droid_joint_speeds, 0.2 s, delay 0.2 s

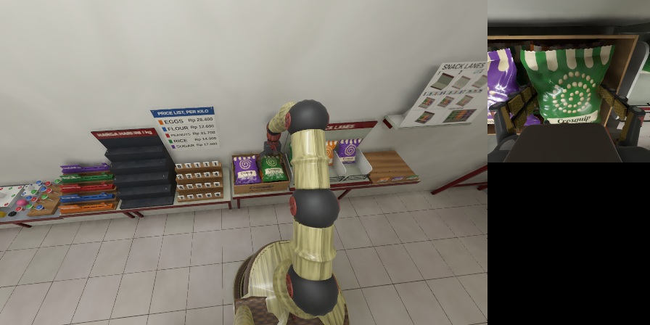R joints 4 46 5 88 -1 52 -5, 646 -47 945, -19 -1 -98, 3 -100 0, 124. Torso joints 308. Base. Head -6 53. Camera 56 183 1791, 60 -6 -80, -10 -100 0

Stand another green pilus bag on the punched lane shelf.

[0.01, -0.01, 0.00, 0.00, 0.04, -0.01, -0.04, 0.29, 0.000, 0.000, 0.000, 0.00, 0.00, 0.00]
